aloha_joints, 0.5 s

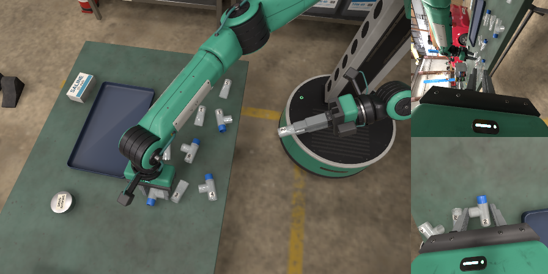R joints 64 50 -48 32 -111 75 -24, 698 -717 21, 23 0 -97, -1 -100 0, 50. L joints 67 -8 -88 84 -151 31 -49, 505 -385 141, 29 -88 -37, -12 35 -93, 13. Torso joints 649. Camera 831 -527 732, -40 -12 -91, -19 98 -4
[1.174, -0.146, -1.532, 1.475, -2.634, 0.549, -0.855, 0.12, 1.119, 0.878, -0.830, 0.558, -1.944, 1.309, -0.420, 0.46, 0.649]

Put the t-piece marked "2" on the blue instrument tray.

[1.174, -0.146, -1.531, 1.475, -2.634, 0.549, -0.855, 0.01, 1.115, 0.882, -0.829, 0.567, -1.942, 1.309, -0.416, 0.12, 0.649]
